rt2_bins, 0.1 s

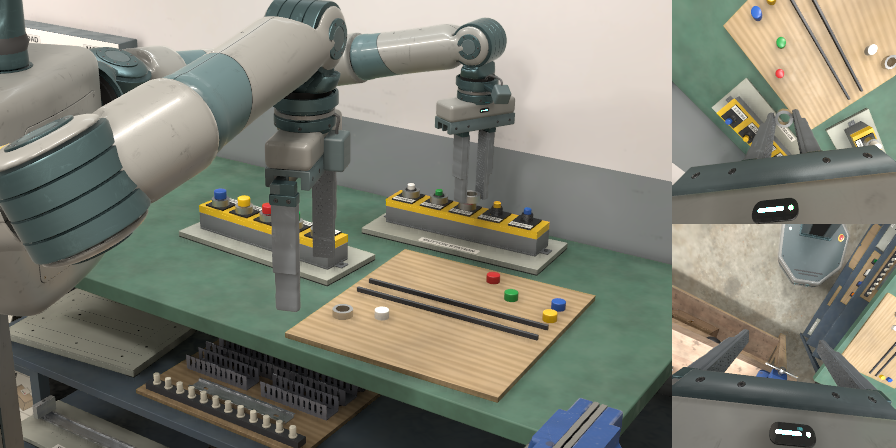R 495 -165 311, 0 0 -100, 0 100 0, 128. L 575 555 144, -1 -1 -100, -73 -69 1, 32. Base. Camera 807 -1221 820, -24 89 -38, 97 25 0

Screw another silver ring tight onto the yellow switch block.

0 128 128 128 128 128 128 0 131 139 128 128 128 143 255 128 128 128
